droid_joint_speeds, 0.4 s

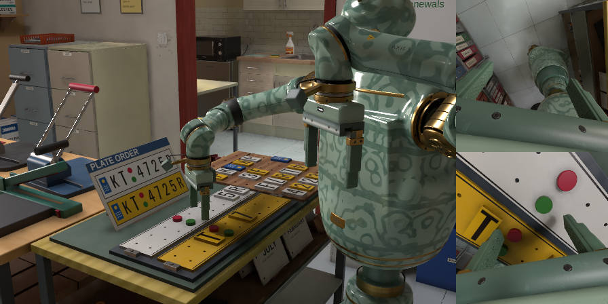R joints 62 58 -69 115 -143 108 20, 413 -276 84, 1 2 -100, -3 -100 -2, 90. L joints 138 59 -107 119 160 -121 100, 365 266 357, 0 0 -100, 0 -100 0, 110. Torso joints 373. Base. Camera 839 952 629, -37 -89 -28, -92 39 -1

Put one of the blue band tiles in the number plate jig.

[-0.60, 0.87, 0.39, 0.33, 0.36, -0.54, 1.03, 0.18, 0.00, 0.00, 0.00, 0.00, 0.00, 0.00, 0.00, 0.00, 0.000, 0.000, 0.000, 0.000]
